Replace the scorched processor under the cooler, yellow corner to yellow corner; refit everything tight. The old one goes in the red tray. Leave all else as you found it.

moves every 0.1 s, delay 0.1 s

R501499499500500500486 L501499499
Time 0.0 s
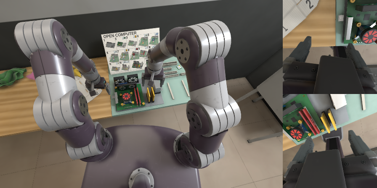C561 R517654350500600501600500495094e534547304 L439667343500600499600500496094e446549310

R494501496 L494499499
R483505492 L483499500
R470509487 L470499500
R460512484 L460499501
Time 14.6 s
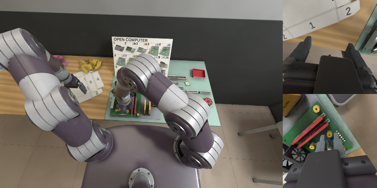C561 R478688322501600500448500414021e502569302 L402667344500600500600500496094e426555308

hold
hold
hold
R501504499
R501510499
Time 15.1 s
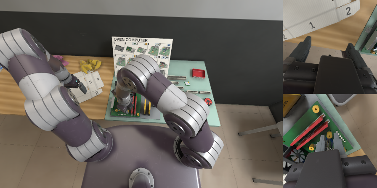C561 R478689323500600500448500414021e501570302 L402667344500600500600500496094e426555309

R501511499
R501509500
hold
R501501499
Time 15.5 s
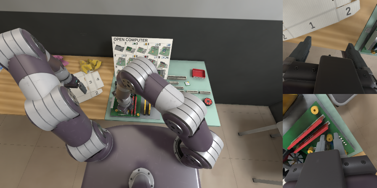C561 R478694323501600500448500414021e500573304 L402667344500600500600500496094e426555309

hold
R501499499500499501479
hold
R500499499500500500500
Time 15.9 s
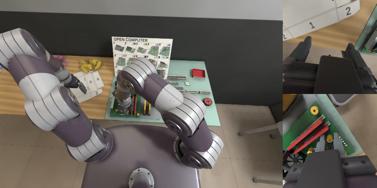C561 R478694323500600500449500414015e500573304 L402667344500600500600500496094e426555309

hold
hold
hold
R500499499500478500500
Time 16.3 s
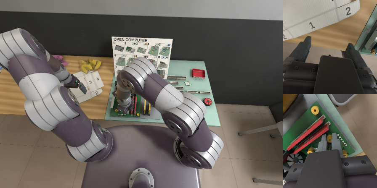C561 R478694323500600500449500414014e500573304 L402667344500600500600500496094e426555308

R500499499500456500500
R500499498500447501500
R501499499500447501500
R501499499500447501500
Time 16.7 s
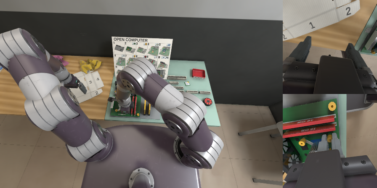C561 R478694323500600500507500400014e500573303 L402667344500600500600500496094e426555308

R501499499499447500500
R500499499499446500500
R500499499499446500500
R500499499500447500500
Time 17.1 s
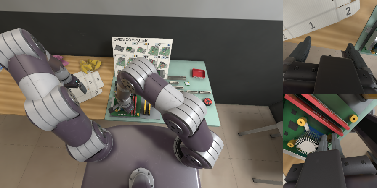C561 R478694323500600500576500435014e500573304 L402667344500600500600500496094e426555309

R500499499500447500500
R500499499499447500500
R500499499499446500500
R500499499499446500500
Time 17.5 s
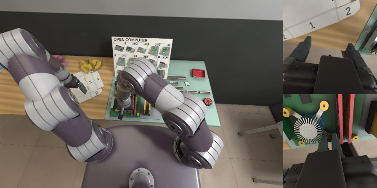C561 R478694323500600500598500518014e500573303 L402667344500600500600500496094e426555309

R500499499500447500500
R500499499500447501500
R500499499500446501500
R500499499500446500500
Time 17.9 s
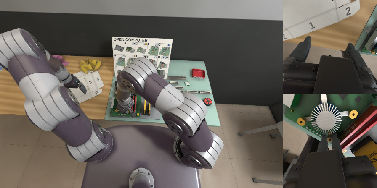C561 R478694323500600500564500577014e500573303 L402667344500600500600500496094e426555309

R500499499500447500500
R500499499499447500500
R500499499499446500500
R500499499500446500500
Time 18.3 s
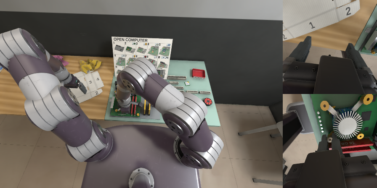C561 R478693323500600500490500599014e500573303 L402667344500600500600500496094e426555309

R500499499500447501500
R500499498499447501500
R500500498499447500500
R500500498500446500500
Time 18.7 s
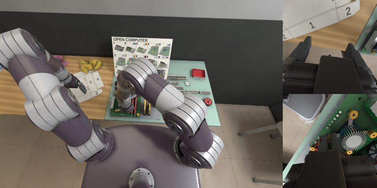C561 R478693323500600500422500563014e500573303 L402667344500600500600500496094e426555308

R500500498500446500500
R500500498499447500500
R500500498499447500500
R500500498499447500500
